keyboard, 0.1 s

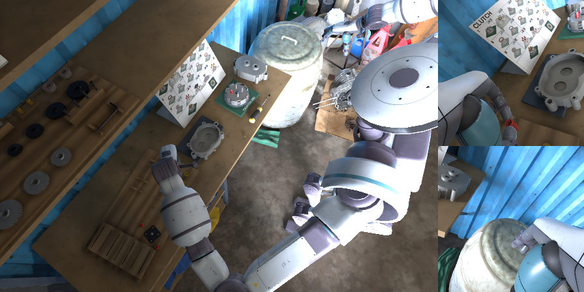R 561 1033 1072, 1 100 0, -68 0 73, 119, tips 21 -14 152, 30 130 154, 6 130 155. L -246 1048 423, -1 100 0, 35 0 -94, 1, tips 24 -42 133, 27 -73 135, 9 -55 79. Base. Camera 1185, -5 90 43, 100 5 0

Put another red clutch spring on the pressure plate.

L> d13 w19 x1
